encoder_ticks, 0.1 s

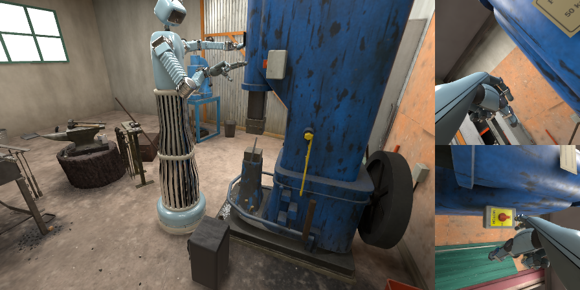R joints 32 34 -63 131 122 106 -161, 462 -158 1382, 44 -82 -37, 83 21 51, 108, tips 41 68 127, 29 204 88, 6 199 112, -10 58 62, -22 57 57. L joints 45 94 -45 103 9 -18 89, 630 378 1522, 61 -5 -79, -79 5 -61, 41, tips 16 -60 127, 26 -118 128, 7 -118 127, -10 -63 72, -21 -61 63. Torso joints 737. Camera 502 -1490 1481, -9 91 -40, 99 10 0
2407,2437,1336,3542,3439,3254,214,108,41,68,127,29,204,88,6,199,112,-10,58,62,-22,57,57,2557,3113,1539,3217,2150,1843,3065,41,16,-60,127,26,-118,128,7,-118,127,-10,-63,72,-21,-61,63,737

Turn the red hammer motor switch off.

2391,2430,1344,3545,3424,3247,209,108,41,69,127,29,204,87,6,199,112,-9,58,62,-22,57,57,2560,3112,1537,3216,2151,1842,3063,41,16,-60,127,26,-118,128,7,-118,127,-10,-63,71,-20,-61,63,737
